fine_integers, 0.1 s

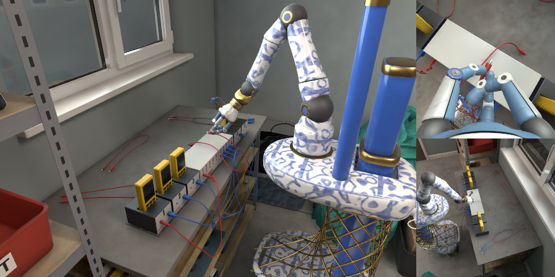R 489 4 911, 55 39 -74, 15 -92 -37, 10, tips 0 -7 142, -18 -10 95, -2 11 145. Base. Camera -53 1056 1501, 42 -78 -47, -89 -46 -4
48920,391,91143,-26074,-500,-8267,1004,0,-714,14221,-1786,-1007,9485,-226,1119,14472,0,0,0

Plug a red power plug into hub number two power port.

48915,419,91152,-26078,-500,-8270,742,0,585,13313,-1780,-1000,9546,340,-809,13665,-1,2,1
